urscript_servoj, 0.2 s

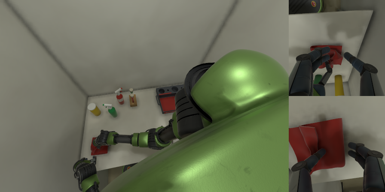R joints -47 5 75 8 -40 167, 391 131 838, 0 0 -100, -57 -82 1, 56, tips 0 -37 146, 12 36 147, -12 36 147. L joints 0 -33 112 -39 -44 -100, 348 254 892, 30 -11 -95, 58 81 10, 34, tips 0 26 146, 12 -25 146, -12 -25 147. Torso joints 789. Base. Head -38 57. Camera 86 -42 1781, 42 -34 -84, -62 -78 0
servoj([-0.8250, 0.0870, 1.3019, 0.1434, -0.7059, 2.9221]) # right
rq_move(141) # right
set_thumb([0.000, -0.037, 0.146]) # right
set_index([0.012, 0.036, 0.147]) # right
set_middle([-0.012, 0.036, 0.147]) # right
servoj([-0.0038, -0.5736, 1.9633, -0.6818, -0.7729, -1.7432]) # left
rq_move(186) # left
set_thumb([0.000, 0.026, 0.146]) # left
set_index([0.012, -0.025, 0.146]) # left
set_middle([-0.012, -0.025, 0.147]) # left
set_torso([0.789])
set_base([0.000, 0.000, 0.0000])
set_head([-0.6692, 1.0009])

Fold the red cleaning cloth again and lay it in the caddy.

servoj([-0.8258, 0.0970, 1.2438, 0.1489, -0.6528, 2.9176]) # right
set_index([0.012, 0.037, 0.147]) # right
set_middle([-0.012, 0.037, 0.147]) # right
set_thumb([0.000, 0.027, 0.145]) # left
set_index([0.012, -0.025, 0.147]) # left
set_middle([-0.012, -0.025, 0.146]) # left
set_base([0.000, 0.000, -0.0001])
